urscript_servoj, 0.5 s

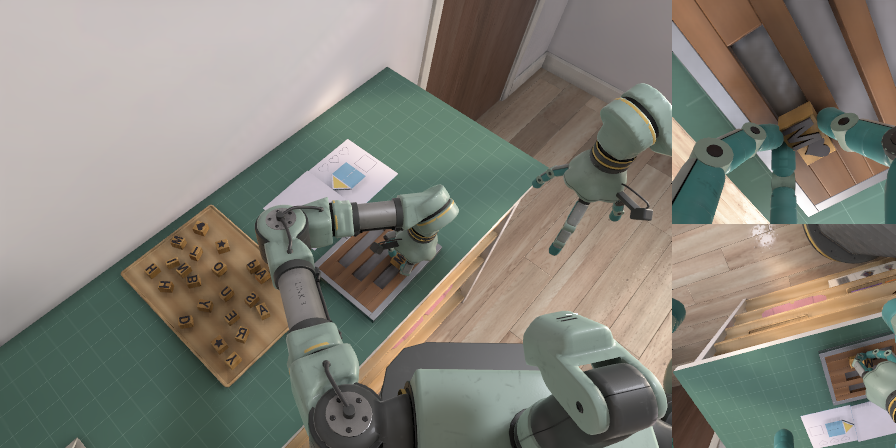R joints 111 40 -82 110 -115 131 116, 423 -181 306, 0 0 -100, 0 100 0, 142, tips 0 -82 147, 71 41 147, -71 41 147. L joints 77 22 -87 106 -146 119 90, 463 77 43, 6 9 -99, 68 73 10, 19, tips 0 35 147, 7 -5 147, -8 -5 147. Torso joints 380. Base. Camera -81 235 1046, 54 0 -84, 1 -100 1
servoj([1.9401, 0.7004, -1.4317, 1.9186, -2.0004, 2.2885, 2.0284]) # right
rq_move(0) # right
set_thumb([0.000, -0.082, 0.147]) # right
set_index([0.071, 0.041, 0.147]) # right
set_middle([-0.071, 0.041, 0.147]) # right
servoj([1.3498, 0.3917, -1.5150, 1.8459, -2.5466, 2.0683, 1.5660]) # left
rq_move(221) # left
set_thumb([0.000, 0.035, 0.147]) # left
set_index([0.007, -0.005, 0.147]) # left
set_middle([-0.008, -0.005, 0.147]) # left
set_torso([0.380])
set_base([0.000, 0.000, 0.0000])

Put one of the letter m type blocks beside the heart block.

servoj([1.2985, 0.4282, -1.4480, 1.8011, -2.4690, 2.0122, 1.5050]) # left
rq_move(247) # left
set_thumb([0.000, 0.027, 0.144]) # left
set_index([0.005, 0.000, 0.145]) # left
set_middle([-0.005, 0.000, 0.146]) # left
set_base([0.000, 0.000, -0.0004])
